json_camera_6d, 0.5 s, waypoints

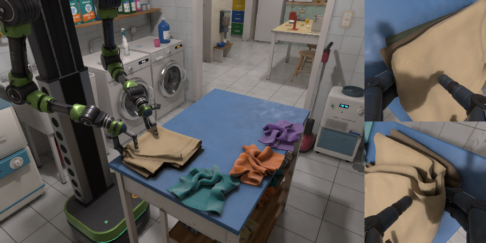R -239 126 1225, 51 82 27, -85 43 30, 40, tips 0 -29 145, 12 28 147, -12 28 147. L -140 55 1339, 37 92 10, 34 -4 -94, 39, tips 0 29 145, 12 -28 147, -12 -27 146. Base. Camera 1638, -3 -86 -51
{"right": {"position": [-0.239, 0.126, 1.225], "rotation": [-0.131, 0.380, -0.916, -0.852, 0.429, 0.300], "gripper": 0.040, "thumb": [0.000, -0.029, 0.145], "index": [0.012, 0.028, 0.147], "middle": [-0.012, 0.028, 0.147]}, "left": {"position": [-0.140, 0.055, 1.339], "rotation": [0.863, -0.381, 0.331, 0.342, -0.039, -0.939], "gripper": 0.039, "thumb": [0.000, 0.029, 0.145], "index": [0.012, -0.028, 0.147], "middle": [-0.012, -0.027, 0.146]}, "base": [0.000, 0.000, 0.000]}

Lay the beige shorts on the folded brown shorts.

{"right": {"position": [-0.258, 0.118, 1.231], "rotation": [-0.131, 0.380, -0.916, -0.852, 0.429, 0.300], "gripper": 0.055, "thumb": [0.000, -0.037, 0.145], "index": [0.012, 0.035, 0.147], "middle": [-0.012, 0.035, 0.147]}, "left": {"position": [-0.154, 0.044, 1.352], "rotation": [0.864, -0.382, 0.329, 0.341, -0.037, -0.939], "gripper": 0.063, "thumb": [0.000, 0.037, 0.145], "index": [0.012, -0.036, 0.147], "middle": [-0.012, -0.052, 0.146]}, "base": [0.000, 0.000, 0.000]}
